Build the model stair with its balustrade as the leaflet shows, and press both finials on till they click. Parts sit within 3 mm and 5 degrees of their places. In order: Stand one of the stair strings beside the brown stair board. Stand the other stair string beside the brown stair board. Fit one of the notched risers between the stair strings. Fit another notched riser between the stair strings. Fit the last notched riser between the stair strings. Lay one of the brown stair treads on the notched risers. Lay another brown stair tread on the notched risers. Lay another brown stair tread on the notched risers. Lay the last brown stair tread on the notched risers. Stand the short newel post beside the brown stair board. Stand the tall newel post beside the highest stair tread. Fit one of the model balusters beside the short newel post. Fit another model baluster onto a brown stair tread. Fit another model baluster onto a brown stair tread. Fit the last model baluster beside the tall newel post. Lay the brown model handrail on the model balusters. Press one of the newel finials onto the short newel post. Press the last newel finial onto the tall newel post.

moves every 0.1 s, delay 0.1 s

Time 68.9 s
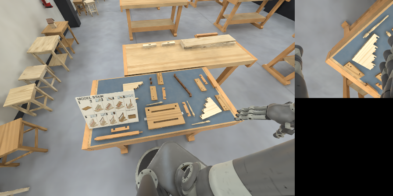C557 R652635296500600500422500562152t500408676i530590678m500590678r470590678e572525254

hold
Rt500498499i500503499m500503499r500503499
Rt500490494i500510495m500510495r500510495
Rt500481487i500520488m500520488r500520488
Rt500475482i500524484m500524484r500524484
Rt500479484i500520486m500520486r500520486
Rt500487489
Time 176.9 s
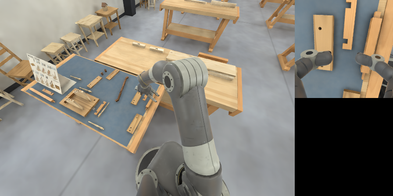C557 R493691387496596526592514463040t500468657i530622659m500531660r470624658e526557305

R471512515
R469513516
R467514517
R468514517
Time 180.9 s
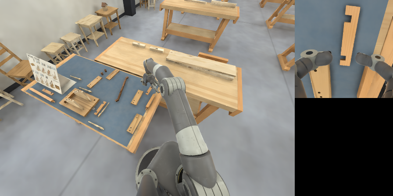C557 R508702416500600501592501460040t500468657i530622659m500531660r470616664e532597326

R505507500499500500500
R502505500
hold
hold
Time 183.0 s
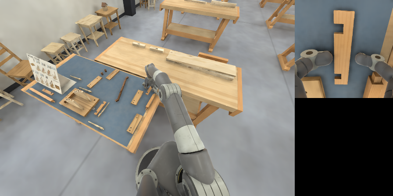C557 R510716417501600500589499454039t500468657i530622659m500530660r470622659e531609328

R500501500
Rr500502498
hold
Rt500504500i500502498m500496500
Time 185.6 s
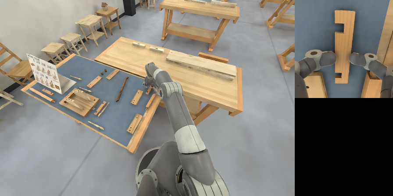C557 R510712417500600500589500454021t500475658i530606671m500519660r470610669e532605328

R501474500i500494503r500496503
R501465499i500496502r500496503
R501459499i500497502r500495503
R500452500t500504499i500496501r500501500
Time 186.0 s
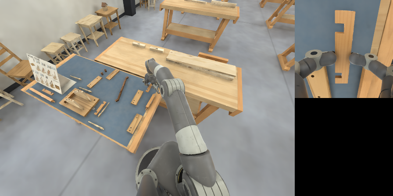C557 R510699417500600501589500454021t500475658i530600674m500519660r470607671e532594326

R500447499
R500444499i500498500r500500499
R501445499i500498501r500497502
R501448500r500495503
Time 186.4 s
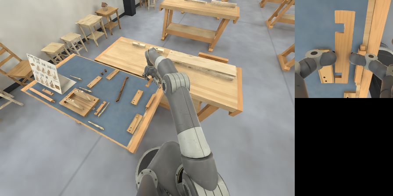C557 R510676417500600501589500454021t500475658i530596675m500519660r470605671e533582322

R500451500r500495503
R500453500r500498501
R500457499
R500469499r500499500
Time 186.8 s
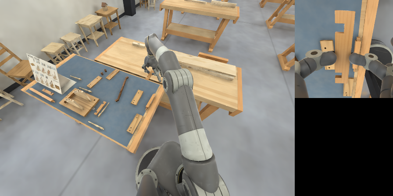C557 R510654417500600501589500454021t500475658i530595676m500519660r470601674e532577320

R500481500
R500492500
Rr500497501
hold
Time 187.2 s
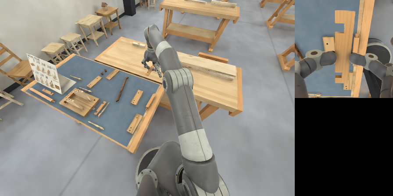C557 R510647417500600500589500454021t500475658i530595676m500519660r470600674e532578320

Rr500496502
hold
B497500497
B492500491
R500499499 B485500483
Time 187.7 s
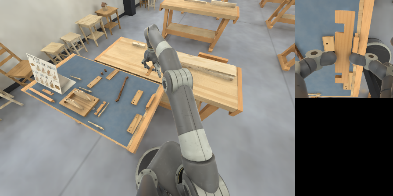C557 R510647416500600500589500454021t500475658i530595676m500519660r470595676e532578319

B479500477
R501499499 B474501471
B469501464
R502499500 B463501459
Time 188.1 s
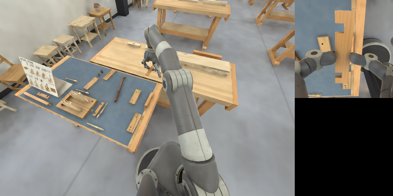C557 R510647417500600500589500454021t500475658i530595676m500519660r470595676e532578319

R500499499 B458502454
R500499499 B453502447
B449503443
B445503438
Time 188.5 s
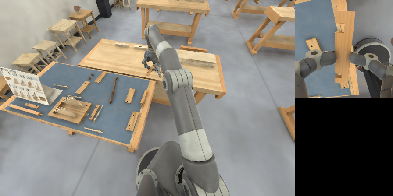C557 R510647417500600500589500454021t500475658i530595676m500519660r470595676e532578318

B442504435
R500500499 B438504431
B435504429
B433505426
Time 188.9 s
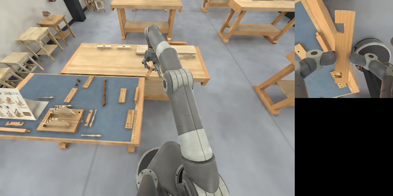C557 R511647417500600500589500454021t500475658i530595676m500519660r470595676e532578317

B431505422
B429505422
B428505421
B428506420
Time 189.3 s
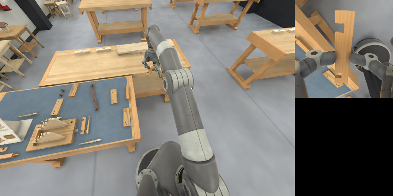C557 R511647417500600500589500454021t500475658i530595676m500519660r470595676e533578317

B428506420
B429506422
B430506423
B431505425
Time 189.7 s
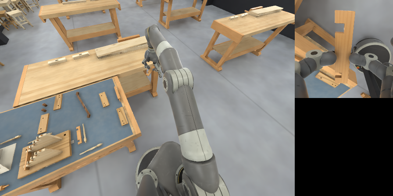C557 R511647417500600500589500454021t500475658i530595676m500519660r470595676e533578317

B433505427
B436505429
B439505432
B442504437
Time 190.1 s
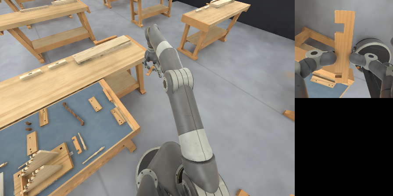C557 R511647417500600500589500454021t500475658i530595676m500519660r470595676e533578318

B446504441
B450503445
R500500501 B454503451
B459503457
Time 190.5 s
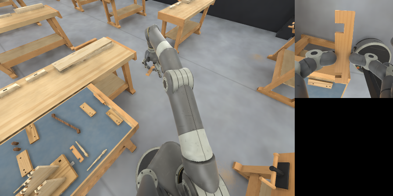C557 R511647417500600500589500454021t500475658i530595676m500519660r470595676e532578319

B464502463
B470502471
R499500500 B476501476
B481501483
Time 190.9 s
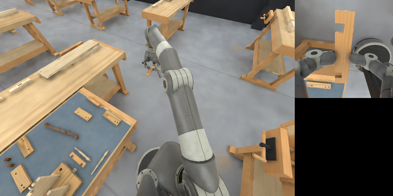C557 R511647417500600500589500454021t500475658i530595676m500519660r470595676e532578320

R498500500 B487501488
B492501493
B498501499
B500501504
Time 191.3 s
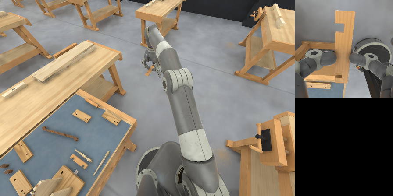C557 R510647417500600500589500454021t500475658i530595676m500519660r470595676e532578320

B501501509
B500501516
B500501523
B500501530
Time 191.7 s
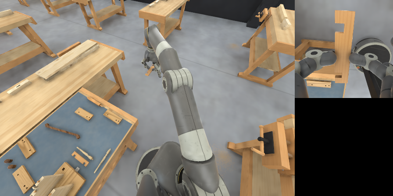C557 R510647417500600500589500454021t500475658i530595676m500519660r470595676e531578320

R499500499 B500501538
B500501544
R499499499 B500501549
R499499500 B500501554
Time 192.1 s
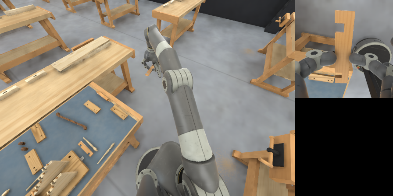C557 R510647416500600500589500454021t500475658i530595676m500519660r470595676e530578320

B499501560
R499500499 B499501564
B499501569
R499499500500499500500 B500501572
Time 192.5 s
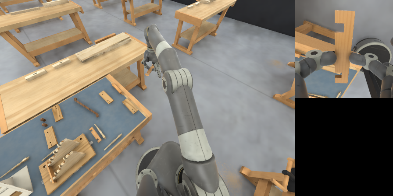C557 R509647416500600500589500454021t500475658i530595676m500519660r470595676e529578320

B500501576
B499501577
B499501579
B499501582
